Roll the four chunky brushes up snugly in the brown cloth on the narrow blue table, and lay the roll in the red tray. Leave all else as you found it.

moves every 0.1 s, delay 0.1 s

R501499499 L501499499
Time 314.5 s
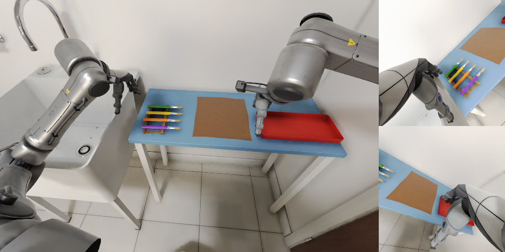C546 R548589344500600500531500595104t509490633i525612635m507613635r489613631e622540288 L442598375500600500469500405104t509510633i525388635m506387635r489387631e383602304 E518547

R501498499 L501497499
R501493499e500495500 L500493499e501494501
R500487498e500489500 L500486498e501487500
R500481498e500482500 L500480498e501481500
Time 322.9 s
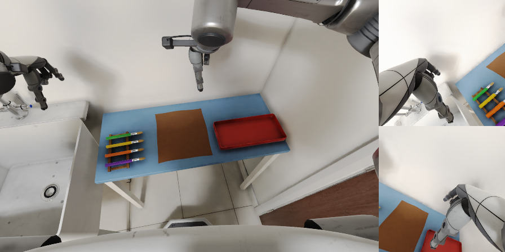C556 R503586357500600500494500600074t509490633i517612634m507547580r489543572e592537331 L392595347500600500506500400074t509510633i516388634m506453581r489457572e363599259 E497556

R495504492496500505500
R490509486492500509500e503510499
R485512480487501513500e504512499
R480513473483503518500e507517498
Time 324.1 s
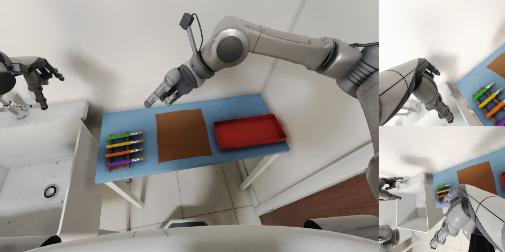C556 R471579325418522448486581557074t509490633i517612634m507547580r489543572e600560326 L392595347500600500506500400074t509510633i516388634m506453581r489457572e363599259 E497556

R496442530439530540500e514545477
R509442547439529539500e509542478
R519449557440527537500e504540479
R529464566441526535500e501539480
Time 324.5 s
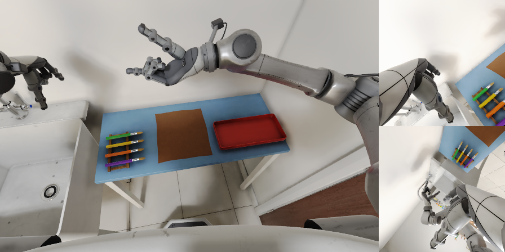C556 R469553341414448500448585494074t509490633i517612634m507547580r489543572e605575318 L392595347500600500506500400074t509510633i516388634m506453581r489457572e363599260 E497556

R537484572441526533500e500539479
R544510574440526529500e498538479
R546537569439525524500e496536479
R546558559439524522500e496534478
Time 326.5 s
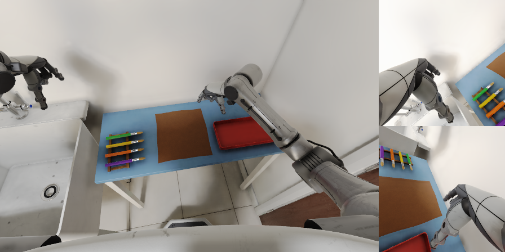C556 R521647375500600500419500558074t509490633i517612634m507547580r489543572e590618292 L392595347500600500506500400074t509510633i516388634m506453581r489457572e363599260 E497556

hold
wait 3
R501498499
hold
hold
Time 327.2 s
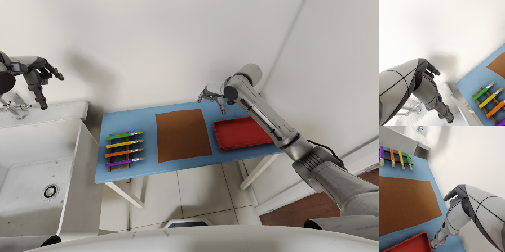C556 R521646375500600500419500558074t509490633i517612634m507547580r489543572e590618292 L392595347500600500506500400074t509510633i516388634m506453581r489457572e363599260 E497556

hold
R501499499
hold
Rt500502501i499498501 Lt500498501i500503501
R502499502t501506501i499491502 L503504497t501494501i500508501
R504499507t501509501i499487502 L506512495499499500500t502491501i500511501
R506499515t502510500i500486500 L509521492t502490500i500511500
R508499522t501507500i500490499 L512526491498498500500t501493500i500510499
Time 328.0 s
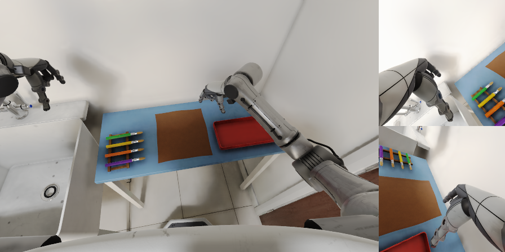C556 R522646376500600500419500558065t509494634i516604636m507547580r489543572e590618293 L393597347500600499506499400065t509506634i516396636m506453581r489457572e364600259 E497556

R508499522i500491500 L513530490i500510496
R506499516t500502498i500491500 L513530490498498500500t501498499i500511493
R504499508t501506499i500490500 L513530489t501494499i500510490
Rt501509500i500496500 L513530489498498500500t502491496i500510492
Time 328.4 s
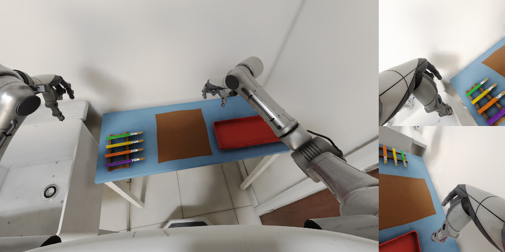C556 R524646385500600499419501558051t511502634i516591636m507547580r489543572e589614298 L398609343500600497509497400051t511498634i517410632m506453581r489457572e367606253 E497556

Rt501510500i500496500 L512530489498498500500t502490493i500510495
Rt502511500i500497500 L512530490498498499500t503490490i501509498
Rt500501500i500498500 L512530490t502490492i500503500
Rt500510499i501487498m500500498r500500498 L513530490498499500500t502490495i500503500
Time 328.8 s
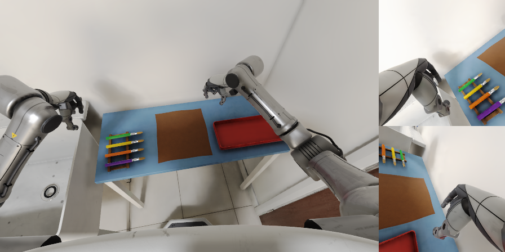C556 R525646386500600500419500558036t512513634i516584635m507547580r489543572e589614299 L403622339501600494511494401032t513486627i517423624m506453581r489457572e371613247 E497556

Rt500498500i500499500m500500499r500500499 L513530489498498500500t501491498i500502500
Rt500502500m500500501r500500501 L513530490498498500500t501493499
Ri500504501m500500501r500500501 L512529490498498500500t499503502i501503499
Rt500513499i501488498m500500499r500500499 L512530490498498500500t500494499i502512496m500500497r500500497
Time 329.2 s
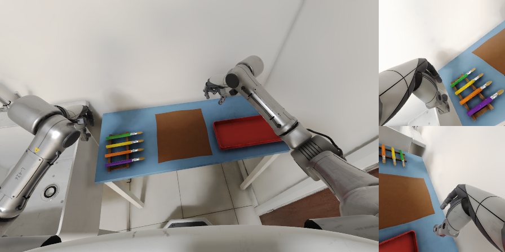C556 R525646386500600500419500558032t513516634i516580635m507547579r489543571e589614299 L408635335502600491513491401020t515475622i517425624m506453580r489457572e376618241 E497556

Rt500501500i500501500m500501500r500500499 L512530490t500498499i500501500m501500500r500500499
Rt500501500i500502500m500500501r500500501 L513530489499498500500t501492497i500503499m500500499
Ri499508501m500500501r500500501 L513530489498498500500t500499500i499494502m500500502r500500502
L513531490498498499500t500501500r500500501
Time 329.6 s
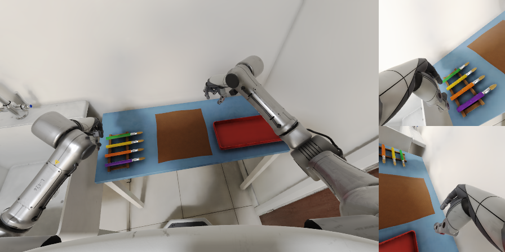C556 R525646386500600500419500558027t514520634i517579635m507547580r489543571e589614299 L413648331502599489516489402014t516472622i518430623m507453579r489457570e381623235 E497556

L512530491498499500500m500500501
L512530490498498500500t500501500
L512530489
L512529489499498500500
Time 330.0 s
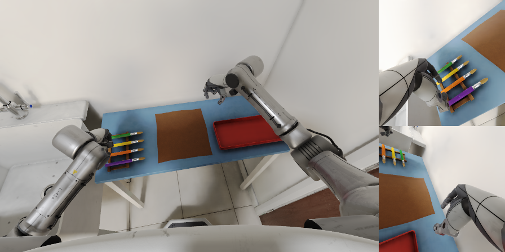C556 R525646386500600500419500558029t513519634i516582635m507547580r489543571e589614299 L418661327503599485518485403016t516472622i518426623m507453580r489457571e387627230 E497556

L511527490498498500500
L509521493
L505513495
L502505497
